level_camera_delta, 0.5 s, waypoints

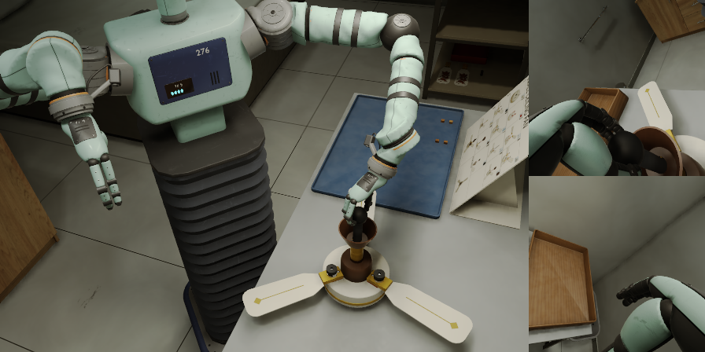R -302 526 589, 0 100 0, 38 0 -93, 81, tips 13 -10 103, 18 89 104, 3 90 105. L 136 862 793, -1 100 1, 78 0 63, 38, tips 13 -14 105, 18 -65 105, 3 -65 105. Base. Camera 1938, -6 67 74, 100 10 0

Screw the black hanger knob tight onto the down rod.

R500501499 L500503499500589500482t502480495i500513497m501505498 B500500500
